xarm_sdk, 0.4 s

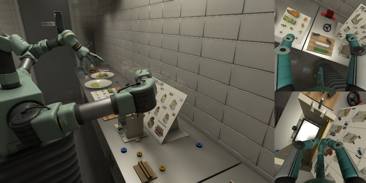R 580 -82 154, 12 42 -90, 96 -28 0, 3, tips 0 -11 146, 6 5 147, -7 6 145. L 526 330 347, 56 -11 -82, 49 -76 44, 142, tips 0 82 147, 71 -41 147, -71 -41 147. Base. Camera 9 -805 618, 58 73 -37, 78 -63 -2
right.set_servo_cartesian([580.5, -81.6, 153.6, -179.8, -26.1, 73.6])
right.set_gripper_position(18)
right.move_thumb(0.0, -11.2, 146.3)
right.move_index(6.5, 5.3, 146.6)
right.move_middle(-6.8, 5.8, 145.3)
left.set_servo_cartesian([526.3, 329.9, 346.8, 151.9, -21.6, 44.0])
left.set_gripper_position(850)
left.move_thumb(0.0, 82.0, 146.6)
left.move_index(71.1, -41.0, 146.5)
left.move_middle(-71.1, -41.0, 146.5)
base.move(0.0, 0.0, 0.0)

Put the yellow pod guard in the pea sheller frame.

right.set_servo_cartesian([576.0, -94.5, 181.9, -179.8, -26.0, 72.6])
right.set_gripper_position(248)
right.move_thumb(0.0, -33.6, 146.0)
right.move_index(26.7, 15.8, 146.2)
right.move_middle(-26.0, 15.3, 146.0)
left.set_servo_cartesian([526.2, 330.0, 346.8, 152.0, -21.6, 43.9])
base.move(0.0, 0.2, 0.0)
